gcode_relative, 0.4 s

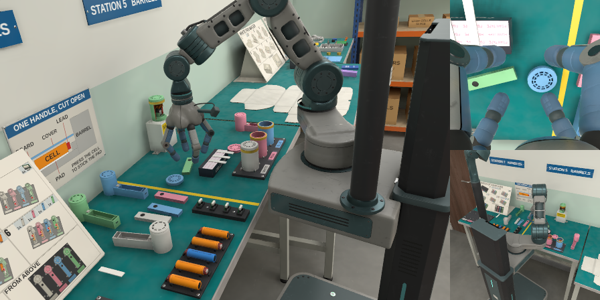R 455 94 95, -1 -1 -100, 55 83 -1, 65, tips 0 -42 157, 42 0 157, 0 42 157, -42 0 157. Base. Camera -200 849 592, 51 -73 -45, -84 -54 -8

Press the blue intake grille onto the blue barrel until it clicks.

G91 G1 X34.7 Y33.9 Z-28.2 A0.0 B0.0 C0.0 S64.7
